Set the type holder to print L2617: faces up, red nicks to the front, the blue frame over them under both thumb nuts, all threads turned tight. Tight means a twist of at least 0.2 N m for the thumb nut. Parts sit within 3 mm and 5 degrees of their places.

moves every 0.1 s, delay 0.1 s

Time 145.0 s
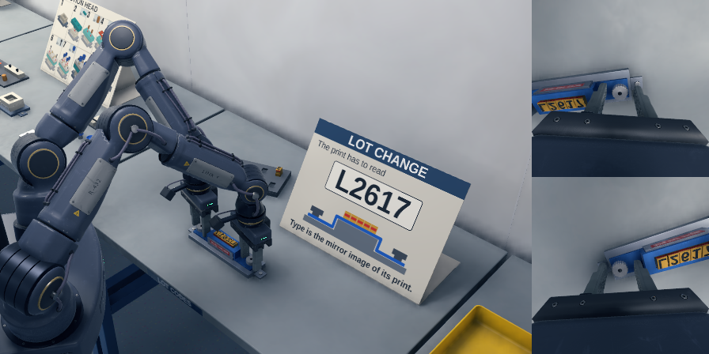C536 R492783550500600500446500584044e430678534 L460783581500600500445500584044e416673622

hold
hold
R499482499 L500482499
R499464499 L500464499e482486501
R499450499 L499450499e475480500
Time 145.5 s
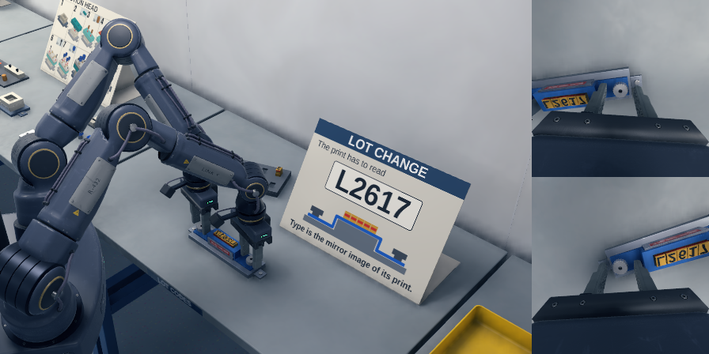C536 R492778550500600500446500584044e430677533 L460778581500600500445500584044e415672622

R499449499 L498450499
R499454499 L499454499
R500462499 L499462499
R499478498 L499478499
R499492499 L500492499
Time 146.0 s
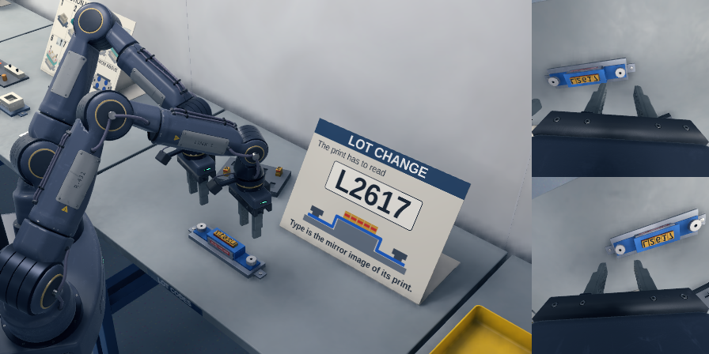C536 R492756550500600500446500584044e423667528 L460756581501600500445500584044e402662621

hold
hold
hold
hold
hold
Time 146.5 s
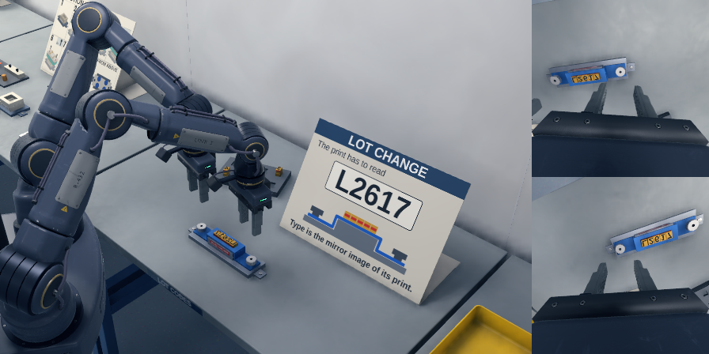C536 R492755550500600500446500584044e423666527 L460755581500600500445500584044e402661620

hold
hold
hold
hold
hold
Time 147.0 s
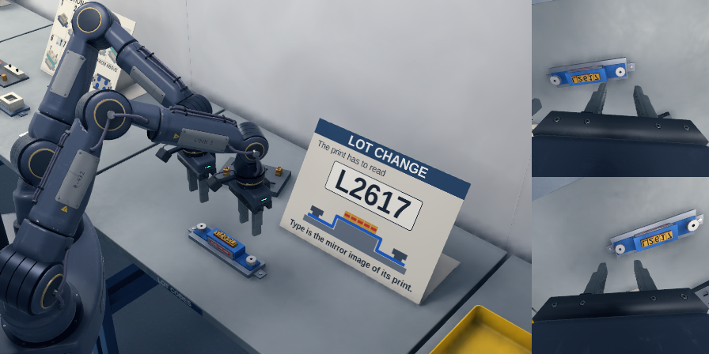C536 R492755550500600500446500584044e423666527 L460755581500600500445500584044e402661620

done
